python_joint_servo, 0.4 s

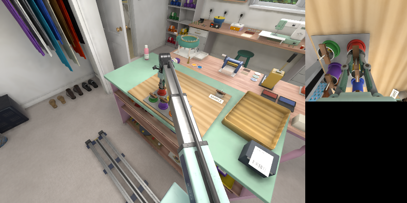R joints -51 97 212 212 0 -97 141, 605 678 107, 0 0 -100, 100 0 0, 18. Torso joints 690. Base. Camera 13 225 724, 49 47 -74, 69 -73 0
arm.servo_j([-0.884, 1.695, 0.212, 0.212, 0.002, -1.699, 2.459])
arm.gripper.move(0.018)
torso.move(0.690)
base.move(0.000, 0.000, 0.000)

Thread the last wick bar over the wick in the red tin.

arm.servo_j([-0.884, 1.692, 0.212, 0.212, 0.003, -1.696, 2.459])
arm.gripper.move(0.035)
